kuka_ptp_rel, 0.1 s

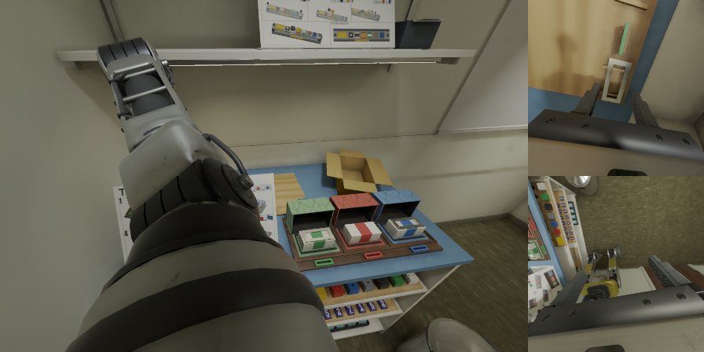R joints 159 43 -122 98 -41 105 -133, 338 -221 518, 0 0 -100, 0 -100 0, 110. L joints 34 118 -115 89 -26 27 -87, -3 637 68, 0 0 -100, -17 -99 0, 55. Torso joints 455. Base. Head 72 35. Camera 67 83 565, 26 77 -58, 95 -31 0

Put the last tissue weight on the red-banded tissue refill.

R: PTP_REL {A1 0.04, A2 0.10, A3 -0.01, A4 0.05, A5 -0.02, A6 0.02, A7 -0.01}
L: PTP_REL {A1 1.40, A2 -1.48, A3 -1.81, A4 -1.00, A5 0.68, A6 -0.78, A7 -0.55}
